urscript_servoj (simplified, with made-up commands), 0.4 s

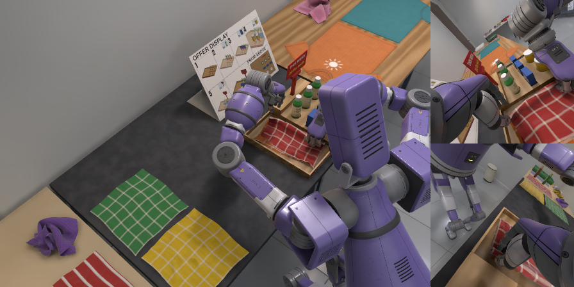R joints 121 56 -79 113 112 -82 -55, 431 -152 38, 7 -16 -99, -37 91 -17, 9, tips 16 33 125, 21 57 126, 4 57 126, -13 60 122. L joints 127 19 -69 77 93 -74 -10, 592 -47 142, 0 0 -100, -38 93 0, 25, tips 15 -27 124, 21 -66 125, 4 -67 125, -13 -67 122. Torso joints 273. Base. Camera -282 653 1256, 57 -29 -77, -48 -88 -3
right: servoj([2.1119, 0.9771, -1.3779, 1.9760, 1.9635, -1.4237, -0.9621])
right: rq_move(232)
right: set_thumb([0.016, 0.033, 0.125])
right: set_index([0.021, 0.057, 0.126])
right: set_middle([0.004, 0.057, 0.126])
right: set_ring([-0.013, 0.060, 0.122])
left: servoj([2.2178, 0.3277, -1.2124, 1.3364, 1.6199, -1.2950, -0.1796])
left: rq_move(189)
left: set_thumb([0.015, -0.027, 0.124])
left: set_index([0.021, -0.066, 0.125])
left: set_middle([0.004, -0.067, 0.125])
left: set_ring([-0.013, -0.067, 0.122])
set_torso([0.273])
set_base([0.000, 0.000, 0.0000])

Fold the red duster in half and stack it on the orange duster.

right: servoj([2.1366, 0.9832, -1.4061, 1.9682, 1.9759, -1.4162, -0.9779])
right: rq_move(255)
right: set_thumb([0.015, 0.042, 0.124])
right: set_index([0.021, 0.047, 0.125])
right: set_middle([0.004, 0.048, 0.125])
right: set_ring([-0.013, 0.052, 0.122])
left: rq_move(190)
left: set_middle([0.004, -0.066, 0.125])
set_base([0.000, 0.000, 0.0001])
